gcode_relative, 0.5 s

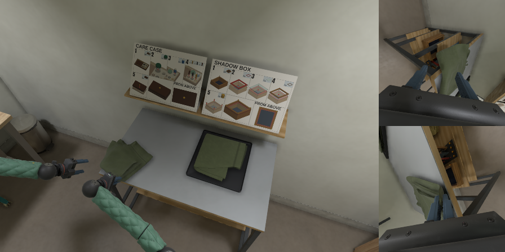R 808 -79 831, 69 -19 -70, -67 17 -72, 7. L 811 151 852, 68 -36 -64, 57 -30 77, 69. Base. Camera 314 -666 2101, 61 20 -77, 31 -95 1

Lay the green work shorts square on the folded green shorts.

T1 G91 G1 X-5.9 Y-30.0 Z-1.0 A0.1 B-0.6 C4.8 S7.3
